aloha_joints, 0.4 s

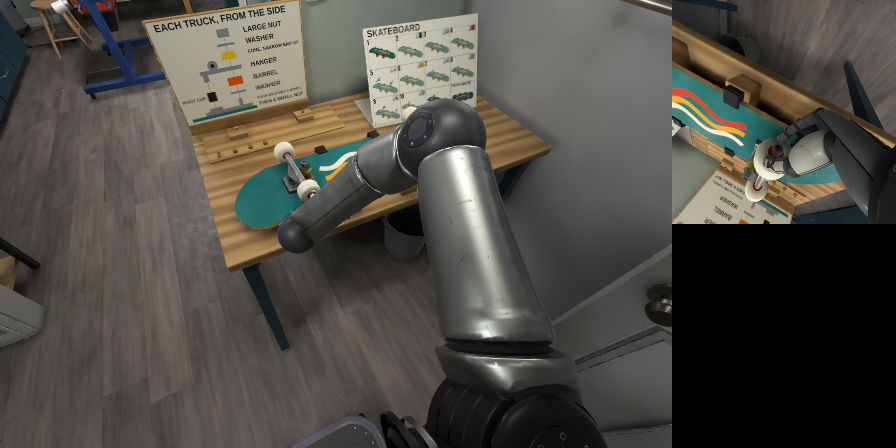R joints 114 23 29 104 41 59 136, 588 -193 103, 89 -45 -1, 0 3 -100, 14, tips 13 20 105, 13 58 106, 6 36 62, -8 34 55. Torso joints 790. Base. Head -25 52. Camera 119 -33 636, 56 -26 -79, -42 -91 0
[1.992, 0.393, 0.514, 1.824, 0.710, 1.035, 2.380, 0.18, 0.013, 0.020, 0.105, 0.013, 0.058, 0.106, 0.006, 0.036, 0.062, -0.008, 0.034, 0.055, 0.790, 0.000, 0.000, 0.000, -0.435, 0.906]

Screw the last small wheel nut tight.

[1.727, -0.017, 0.297, 1.522, 0.814, 1.542, 2.083, 0.18, 0.013, 0.020, 0.105, 0.013, 0.058, 0.106, 0.005, 0.037, 0.062, -0.008, 0.034, 0.055, 0.790, 0.000, 0.000, 0.000, -0.435, 0.906]
